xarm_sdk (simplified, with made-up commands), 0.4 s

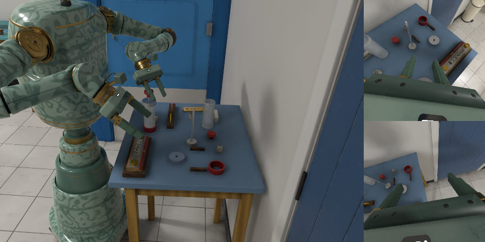R 480 -313 267, 76 16 -63, 20 -98 0, 110. L 400 27 190, 60 -37 -71, -61 -78 -12, 40. Base. Camera 788 -998 717, -23 83 -51, 96 29 3
right.set_servo_cartesian([479.8, -313.0, 266.6, -180.0, -50.7, 11.8])
right.set_gripper_position(850)
left.set_servo_cartesian([400.2, 27.0, 189.5, -170.7, -44.3, -44.6])
left.set_gripper_position(308)
base.move(0.0, 0.0, 0.0)

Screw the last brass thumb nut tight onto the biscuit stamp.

finish()
